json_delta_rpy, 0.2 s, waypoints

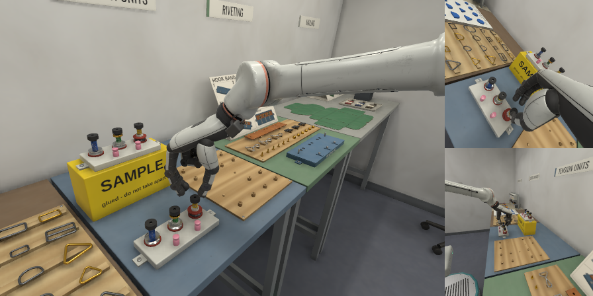R 636 -66 96, -1 -1 -100, 99 14 -1, 28, tips 21 42 176, 34 91 178, 9 91 178, -14 57 94, -31 55 84. Camera 369 363 441, 37 -83 -42, -90 -43 5

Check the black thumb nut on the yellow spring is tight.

{"arm": {"position": {"x": -1.6, "y": -6.7, "z": -3.1}, "rotation": {"roll": 0.4, "pitch": -0.2, "yaw": 11.9}, "thumb": {"thumb_x": -0.2, "thumb_y": -0.7, "thumb_z": -0.1}, "index": {"index_x": -0.1, "index_y": -0.9, "index_z": -0.6}, "middle": {"middle_x": 0.1, "middle_y": 0.8, "middle_z": -0.2}, "ring": {"ring_x": -0.1, "ring_y": 1.2, "ring_z": -1.1}, "little": {"little_x": 0.6, "little_y": 0.1, "little_z": -0.5}}}
